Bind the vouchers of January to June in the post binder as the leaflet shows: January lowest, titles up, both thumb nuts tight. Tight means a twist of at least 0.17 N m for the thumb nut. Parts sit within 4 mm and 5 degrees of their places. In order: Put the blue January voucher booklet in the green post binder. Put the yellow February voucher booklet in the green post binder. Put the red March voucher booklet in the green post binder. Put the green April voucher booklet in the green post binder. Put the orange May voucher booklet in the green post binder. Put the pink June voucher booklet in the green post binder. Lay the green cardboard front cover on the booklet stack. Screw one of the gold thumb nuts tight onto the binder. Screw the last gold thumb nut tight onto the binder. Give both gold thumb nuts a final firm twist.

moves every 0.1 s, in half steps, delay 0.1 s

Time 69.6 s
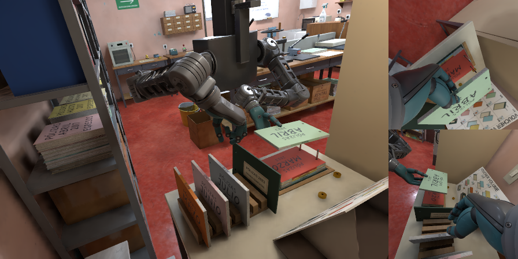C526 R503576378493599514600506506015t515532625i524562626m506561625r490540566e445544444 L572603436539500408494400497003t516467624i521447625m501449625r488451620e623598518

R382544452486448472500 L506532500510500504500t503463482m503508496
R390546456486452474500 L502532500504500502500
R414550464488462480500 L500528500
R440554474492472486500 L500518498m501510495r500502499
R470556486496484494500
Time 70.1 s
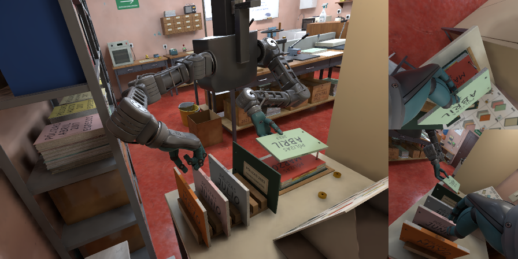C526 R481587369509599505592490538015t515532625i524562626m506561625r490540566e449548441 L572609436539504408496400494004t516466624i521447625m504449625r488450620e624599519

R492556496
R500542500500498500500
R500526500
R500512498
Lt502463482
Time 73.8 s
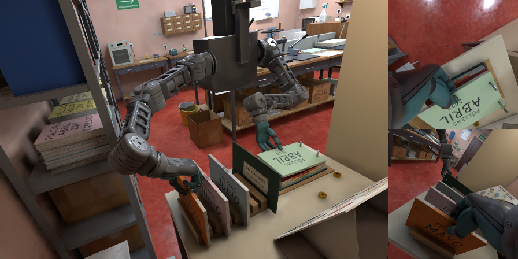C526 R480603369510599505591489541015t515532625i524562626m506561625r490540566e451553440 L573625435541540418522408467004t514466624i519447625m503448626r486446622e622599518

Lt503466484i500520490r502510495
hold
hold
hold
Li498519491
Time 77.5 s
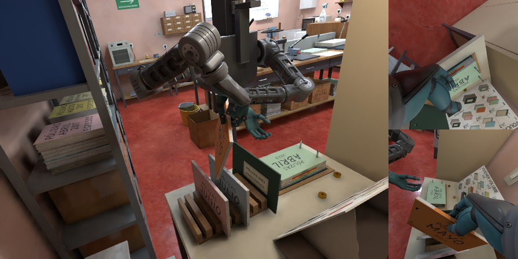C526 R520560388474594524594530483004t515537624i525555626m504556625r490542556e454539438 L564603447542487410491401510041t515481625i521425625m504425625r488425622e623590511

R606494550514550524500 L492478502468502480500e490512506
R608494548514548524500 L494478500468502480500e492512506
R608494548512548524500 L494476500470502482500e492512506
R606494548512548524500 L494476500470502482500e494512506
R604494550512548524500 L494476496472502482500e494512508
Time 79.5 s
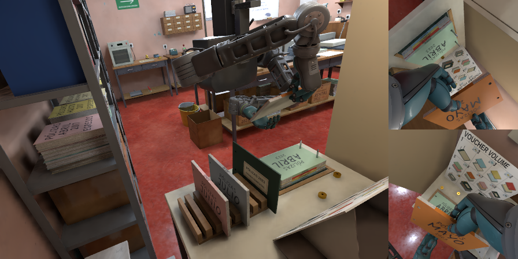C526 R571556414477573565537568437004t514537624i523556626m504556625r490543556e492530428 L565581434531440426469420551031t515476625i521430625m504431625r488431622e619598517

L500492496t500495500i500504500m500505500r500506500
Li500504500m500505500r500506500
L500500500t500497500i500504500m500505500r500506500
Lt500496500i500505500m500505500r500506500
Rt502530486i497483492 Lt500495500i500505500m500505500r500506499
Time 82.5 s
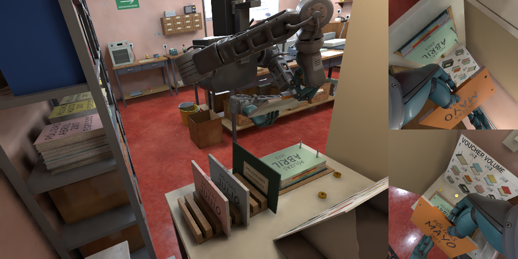C526 R570552408476575562543566438015t515532624i524561625m506562625r490540566e491529429 L565582435531442425471419550003t517466624i522446625m503448625r488449621e619599518

R412532462486454472500i500501500e398532508 L506530510524498510500
R404538462486450470500e392540516 L510530502528500514500
R400542460486448470500e394540524 L514534498532500514500
R400542460486448468500 L516532498532500514500e506500504
R398542460486448468500 L516532498532500516500t499466483i498520490e514488494
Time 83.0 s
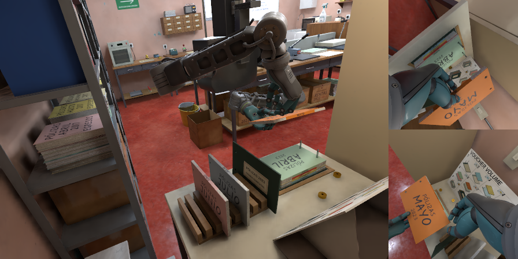C526 R546562397475588540580542458015t515532624i524562625m506562625r490540566e464538433 L568591437536466413479406529003t517466624i522447625m503448625r488449620e619602521

R398542460486448468500 L516530496532500516500e518482488
R398542460486446468500 L516532496532500514500e516482488
R396544460486446470500 L514534496530500512500e518482488
R396542460484448470500 L512534496524500510500e516484490
R398542460484448468500 L510534498518500508500e512492498
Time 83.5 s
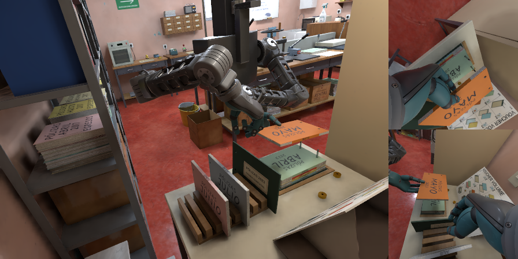C526 R519574386488598518599513498015t515532624i524562625m506562625r490540566e447544443 L572601436539496408492400501003t516465624i520446625m503448625r488449620e623598518

R400544460486448468500 L504534498
R406546464488452472500 L500532500
R428550470488462478500 L500524500500500500500
R452554480492474486500 L502516500
R476556490496486494500
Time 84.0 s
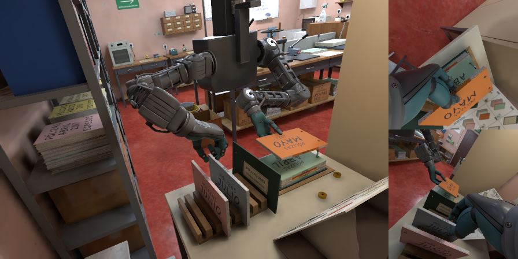C526 R496587376509599505592489539015t515532624i524562625m506562625r490540566e445548444 L572610436539503408495400495003t516465624i520446625m503448625r488449620e624599519

R492554496498494498500 Lt499466483i500521489r500501500
R498542498
R500526500
R500512500
R500504500
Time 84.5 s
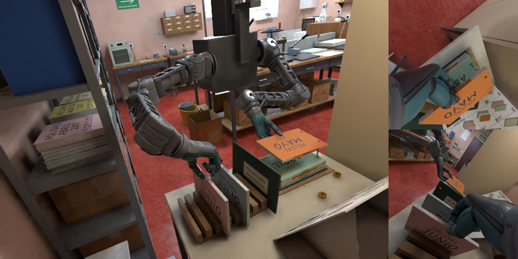C526 R495596376510599505590489541015t515532624i524562625m506562625r490540566e445550444 L573610436539503408495400494003t516466624i520447625m503448625r488449621e624599519

hold
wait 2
Lt498466483i499520490r500502499
R502500500
hold
R502500498
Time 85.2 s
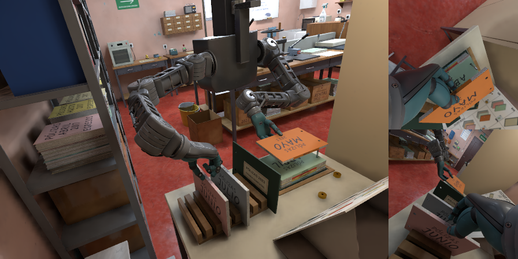C526 R495597376510599505591489541015t515532624i524562625m506562625r490540566e445550444 L573610436539503408495400495004t515466624i522447624m503448625r488448621e624599519

Li497518491
hold
hold
L500502500498500500500
L500504498496500502500
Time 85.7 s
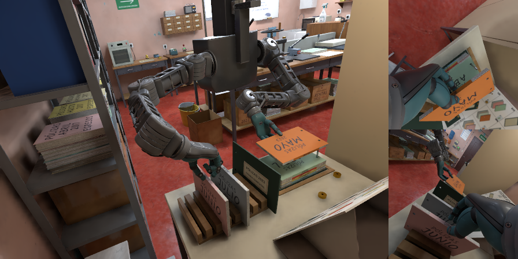C526 R495597375510599505591489541015t515532624i524562625m506562625r490540566e445551444 L573610436539503408495400495004t515466624i522447624m503448625r488448621e624599519

L500510498496502502500
L500514500494502504500
L500516500492502504500
L500518500492502506500
L500518498494502506500
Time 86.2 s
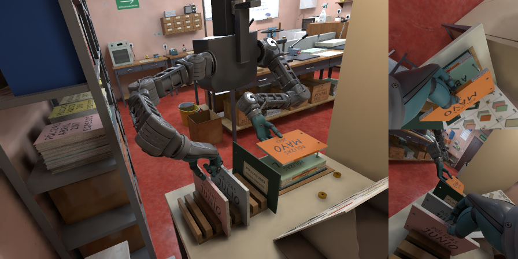C526 R495597375510599505591489541015t515532624i524562625m506562625r490540566e445551444 L572613435538500407498400500004t515466624i522447624m503448625r488448621e626601522

L500516500494502506500
L500514500494502504500
L502514500496500504500
L502514498498500504500
L500514498498500506500
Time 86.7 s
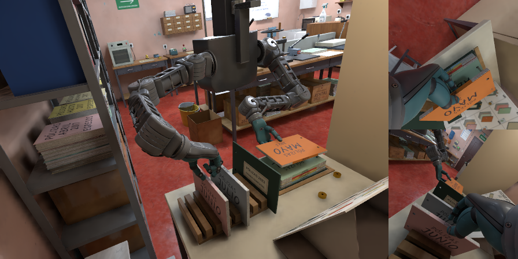C526 R495597375510599505591489541015t515532624i524562625m506562625r490540566e445551444 L573617435537498407503400503004t515466624i522448624m503448625r487448621e627602524

L500512500496500508500
L500512500498500510500
L500510500500500512500
R500500500 L500508498502500514500
R500504500 L500508498508500514500t501464482i498516492r501505498
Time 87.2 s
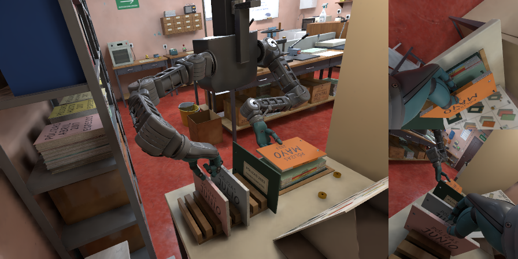C526 R495597375510599505591489541015t515532624i524562625m506562625r490540566e445551444 L573620435537500407512401504004t513467624i522449624m503448625r487446622e628604527

R498508500 L500506500514500512500
R498512500 L500504500522500510500i498514493
R498516500 L500502500528500506500
R498518498 L500500498530502504500
R500518498 L500500498530502506500
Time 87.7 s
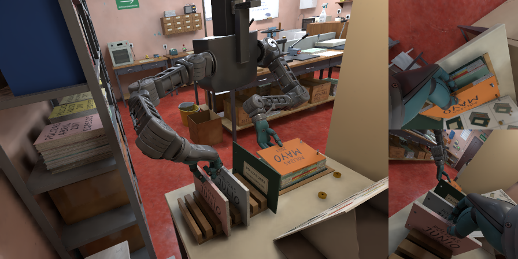C526 R495600375510599505591489541015t515532624i524562625m506562625r490540566e445551444 L573622435536523410520403484004t512468624i526450624m503448625r487446622e626603525

R500516500 L500502498530502506500t503463482i493514492r501507497
R500514500 L500502496526502504500
R500510500 L500502496520502502500t504463482i493516491m503512493r501508496
R500506500 L500504498514500502500
Lt505464483m501511494r501509496
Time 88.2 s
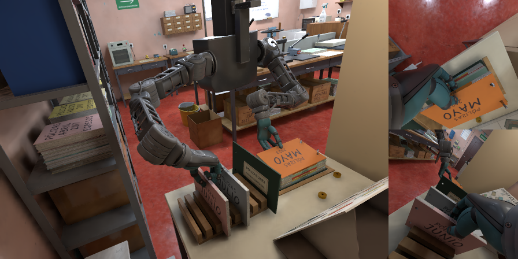C526 R495603375510599505591489541015t515532624i524562625m506562625r490540566e446552444 L573623435534541415523409465004t512467624i523449624m506447626r487444623e623601521

Li497517491m497506497
hold
Lt507464482m500509495r502510495
Lt508465483i500516493m500510495
hold
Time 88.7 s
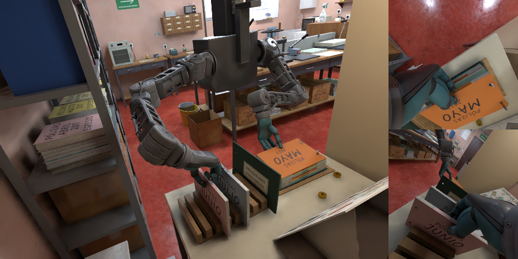C526 R495603375510599505591489541015t515532624i524562625m506562625r490540566e446552444 L573623435534542416523410464004t511466623i519448624m505447626r487444623e623601521

R496500498
hold
R496498498
hold
Lt509464483i503515493m501511494
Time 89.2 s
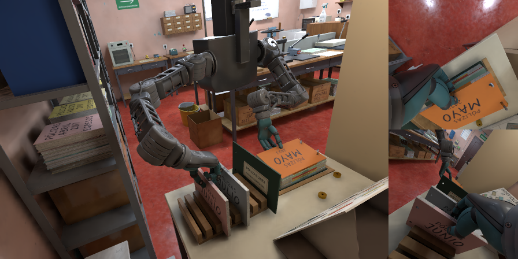C526 R495603375510599505591489541015t515532624i524562625m506562625r490540566e446552444 L573623436535543416523410464004t511466623i517448625m504447626r487445622e623601521

hold
Rt500505500i500495500m500495500 L498504496502500502500t504481493i500508496m500506497r501505498
L500502496t498500500i492500500m499500500r499500500
Rt500505500i500495500m500494500 L500498496504500502500t498502500i490497500m499497500r500498500
Rt500501500i500496500m500494500 L500494496506502504500t499504500i495496500m500495500r500496500
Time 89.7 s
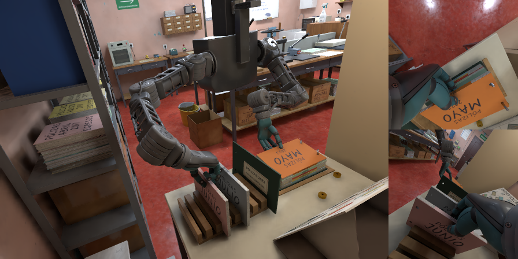C526 R495603375510599505591489541008t515535625i524558626m506558626r490540566e446552444 L573623435534545417524411462008t511469624i519447625m504446626r487443623e623600520

Rt501507498i499497499m500497498 L500490494508502504500t501508500i498488500m500488500r499486500e506484486
Rt502518493i498492497m499493496r500500497 L502488496510502504500t503516500i500478500m500482499r500481499e510478482
Rt503529488i497488495m499489493 L502488500512500506500t503510500i500484500m500488499r501488499e508478482
Rt503530486i498486494m499487493r500500497 L500492504512500506500i502490500m500488499r501493499e506482486
R500496500m499486493r500500497 L498496506512502506500t501500500i503495500m500492499e506484488
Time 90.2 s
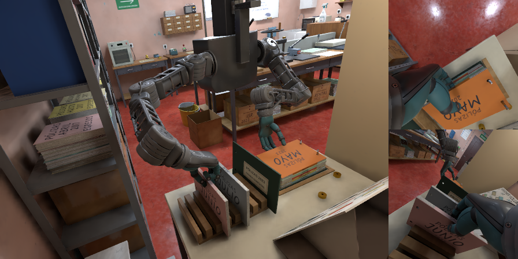C526 R494603375510599505591489541004t515537624i523557625m506557625r490540563e446552444 L573621435531554421528416453039t514482624i517428625m504428625r488425622e624596517

R500492500i497485494r500500497 L496498508510502504500m500493499e508486492
R500478500500500502500 L496500512i503497501m500499500e510488496
R500460500498500504500r500501497 L494498518500498500500m500502501e512492498
R500438500496500506500 L490492526496498498500i501501501m500503501r500501500e518490498
R500416500494500510500e496472500 L486486534492500496500t501499500e518490500
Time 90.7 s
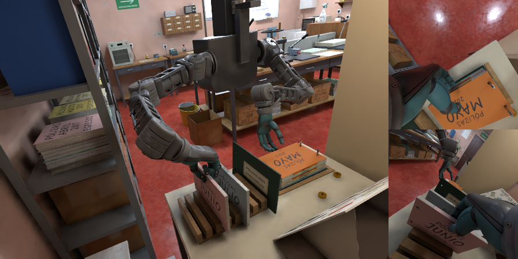C526 R495596375507600503591492541004t514538624i522557626m506557625r490541559e445550444 L572620439530556423529418451043t514481624i522424626m504424625r487425622e627593515

R502396500494500512500t504528487m500485492r500501498 L484480536488500494500i499502499m500501500e512492502
R502386500496500510500 L484476532484500492500m500501500
R506390502498504508500 L484476522478498488500
R514400506500508508500r500501498 L488478514474498484500
R532420514504516510500 L488478508470500482500
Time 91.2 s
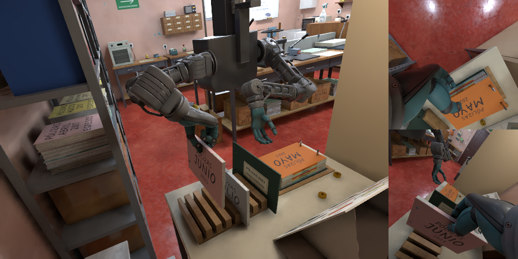C526 R496566376498600501593502538004t516537624i522556626m510556625r490542556e447543442 L568613446536537414519407468040t515481624i521426625m504426625r487425622e629591515

R554448524508528514500 L490478506468500480500
R574472534510538520500 L490478504468500480500
R586486542512544522500 L490480504470500480500
R590492542512548524500 L490480504470500480500e488496490
R590494542512548524500e522488486 L490480502468500482500e484508498
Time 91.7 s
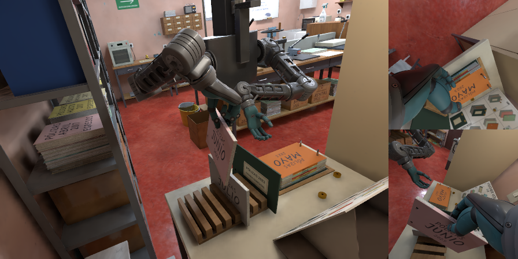C526 R514561385483598513598516507004t516537624i522556625m510556625r490543555e450541441 L566606447539507408503400493040t515481624i521426625m504426625r487425622e627588512

R590492542512548524500e532484482 L490480504468498482500e482516504
R590492542512548524500e540484478 L492478502468498480500e482516504
R592494542512550524500 L492478502468500480500e484516506
R590494542512550524500 L492480502468500480500e486516506
R590494542512548524500 L492480502470500480500e486514506
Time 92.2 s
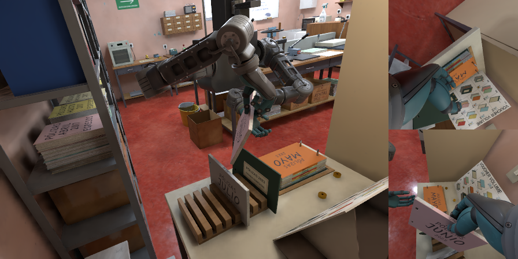C526 R540559398471589535584541465004t516537624i522556625m510556625r490543555e461537435 L563599448537471412483405525040t515481624i521426625m504426625r487425622e623592513

R588496540512548524500 L492480500470500480500e486514506
R588494540512548524500i499486494m495485492 L494478500468498482500e488514508
R588494540512550524500 L494478498470498482500e490514508
R586494542512548522500 L496476492474500484500e494514508
R580494538512544522500i497488495m502488494 L502474482480500488500e498512510
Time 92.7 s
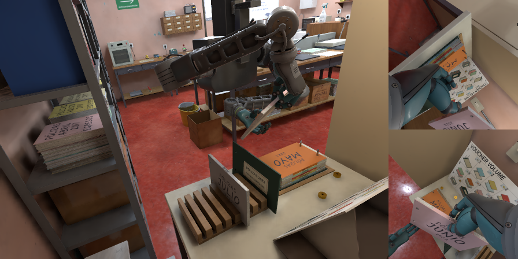C526 R560557408473579555556560442004t516537624i525556625m502555625r490543555e481532429 L561592447531446422470417546040t515481624i521426625m504426625r487425622e620596515

R564496532510536518500 L510472474488500492500e500512510
R546496522506526514500 L512470468e502512512
R524498512504514508500 L512474470e500512512
R510498504502506502500t502529487i497487495m500487494 L508482476e498510510
L506490486e498508506
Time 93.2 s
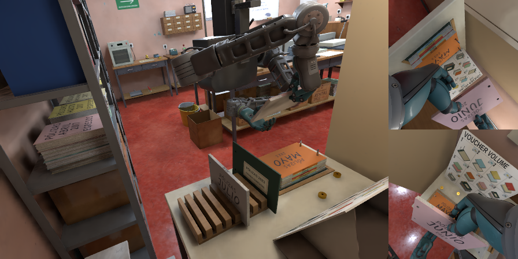C526 R571556414477573565537568436004t516537624i524556625m505556625r490543555e491529428 L563586441529441425467420550040t515481624i521426625m504426625r487425622e620599517

R500500500500500500500
hold
hold
hold
Rt501528487i496486494
hold
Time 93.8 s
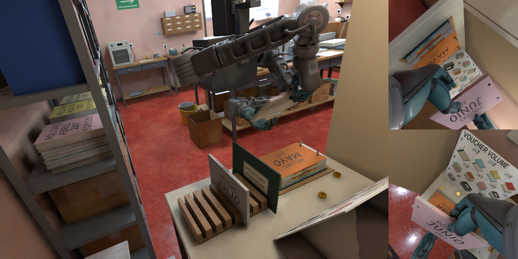C526 R571556414477573564537568436004t516537624i525557626m505556625r490543555e491530428 L564585440529441425467420550040t515481624i521426625m504426625r487425622e620599518

R502500500
hold
hold
hold
Rt500528487i498485494 L506490480494500502500t500496500i500504500m500505500r500505500e496506506
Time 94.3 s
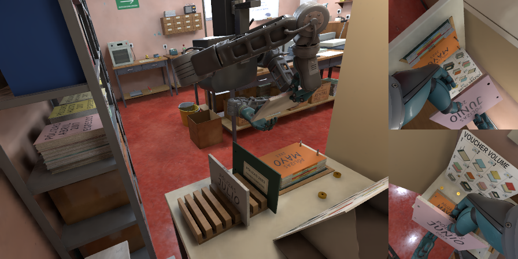C526 R571557414477573564537568436004t516537624i523557625m505556625r490543555e492530428 L564585440529441425467420550040t515481624i521426625m504426625r487425622e620599518

L512482462490502506500e494510508
L512480462492502506500m500505500r500505500e496506504
L508484474494502504500t500497501i500504501m500505500r500505500
L504490488t500497500m500505500r500505500
L502496496t500496500i500504500m500505500r500505500
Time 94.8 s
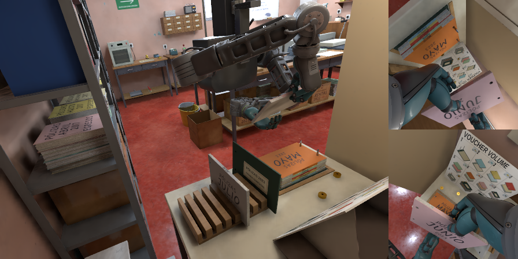C526 R571557414477573564537568436004t516537624i525556625m505556625r490543555e491530428 L566581433531437428471422556028t515476625i521432626m504433625r487433622e619600518

Lt500495500i500507500m500505500r500505500
Li500507500m500505500r500505500
Lt500496500m500505500r500505500
Lt500495500i500507500m500505500r500505500
Li500507500m500505500r500505500
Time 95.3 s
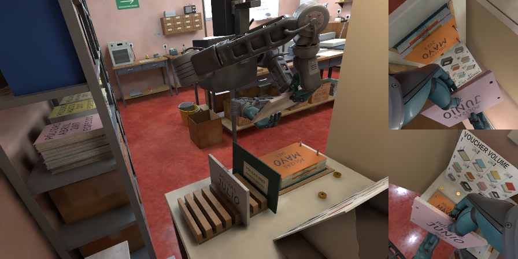C526 R571557414477573564537568436004t516537624i525556625m505556625r490543555e491530428 L566581433531437428471422556014t515470624i521440626m504441626r487441622e619600518

Lt500495500i500507500m500505500r500505500
Lt499495500i500507499m500506500r500506500
Lt500500499m500506499r500500499
Lt501485495i500509496m500503497r501503499
Rt499528487 Lt503470488i499515493m500506496r501505498
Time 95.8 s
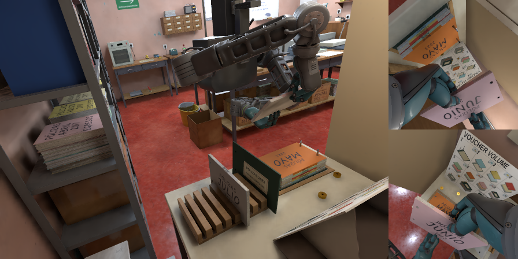C526 R571556414477573564537568436004t516537624i525556625m505556625r490543555e492530428 L566581433530437428471422556007t515469625i521448626m504447626r487445622e619600518

Lt505460480i498520489m501508494r501505498
Lt505462481m501509495r500506498
Rt499522491i497489495m501490495 Li498522489m501510495
Rt499508498i499496499m500497499 Lt504464482r501506497
Rt500499500i500501500m500501500 Lr501507497
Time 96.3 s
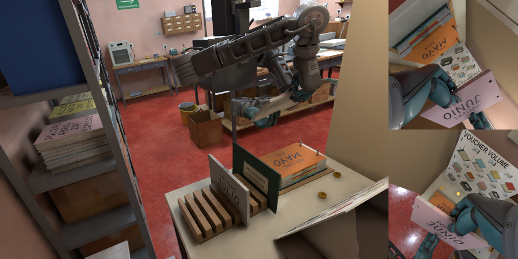C526 R571557414477573564536568436005t516536625i525557625m506556625r490543555e492530428 L566581433530437428470422556004t516465624i521447626m505446625r487445622e619600518

Rt500497500i500503500m499503500
R500500500t500496500i500505500m499505500
hold
Rt500497500 L500498498
Ri500500499 Li498524488r501503499
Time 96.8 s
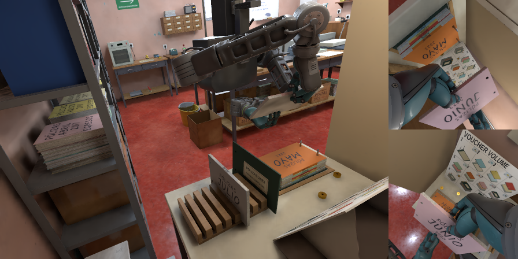C526 R571556414477573565537568436016t516531625i525563626m504561626r490543555e492530428 L566581433531437428471422556004t517465624i521446626m505447625r488448621e619600518

hold
R500498498
R502496496
R504488490i500499500 L500500500
R504482484 L500502502
R502480476498494498500i500498500 L498508508
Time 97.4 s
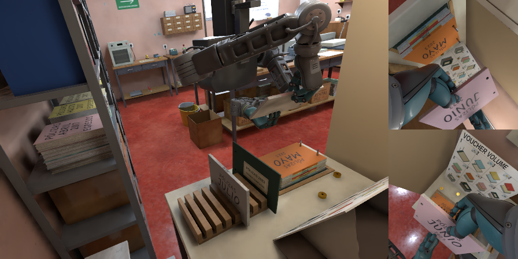C526 R572554412477573565537568437016t516531625i525563625m504561626r490543555e493529429 L566581433531437428471422556004t517465624i521446626m505447625r488448621e619600518

R496484472496486492500 L496514514502500502500
R482498474492474484500 L498520516510500504500
R466516478490464478500i499500500m501500500r500498505 L500526514516500508500
R456528482488456472500t499501500r500499505 L504528510524502512500
R450536482486450470500m502500500r500499505 L510528504530502514500
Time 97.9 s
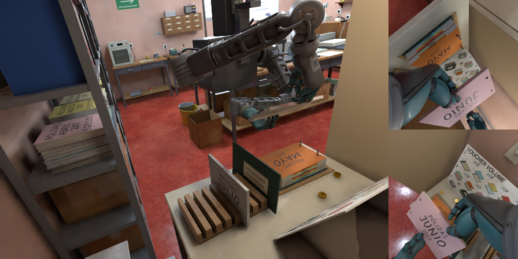C526 R566556405474581553562556445015t516531625i524562625m505561626r490541559e485532428 L566587436533448422475415546004t517465624i521446626m505447624r488448621e619603521

R448538482484448468500r500499506 L514528500534500514500
R448538484486448468500 L514528500536500514500t501464482i498524488m499508496r500503499e504500500
R446538484486448468500r500499504 L514530500536500514500e512488490
R446538482486448468500r500500502 L516528498534500514500e516480486
R446538482486448468500 L514528498532500514500e516480486
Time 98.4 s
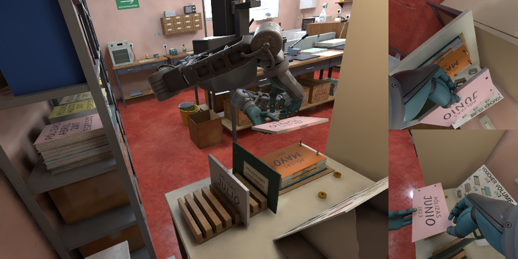C526 R552566400480594528593527477015t515532625i524562625m506561626r490540565e465542433 L570597436538480410488402517004t516466624i521447626m503447624r488449621e621602521

R446540482486448470500 L512528498532500512500e516480486
R444540482486448468500 L510532498526500510500e514482488
R444538482486448468500 L508532496518500508500e510492496
R446542482484448470500 L504534498510500504500
R450544482486452472500 L502532500
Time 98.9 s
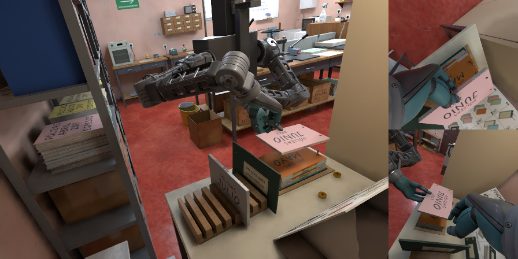C526 R539577395499600510598499521015t515532625i524562625m506561626r490540566e451548439 L572606436539502408496400496004t516466624i521447626m503448624r488449621e623599519

R460548486490462478500 L500524500
R474552490492474484500 L502516498
R488554494496486492500
R494552498e496508504 L500502500
R500542500e498504502
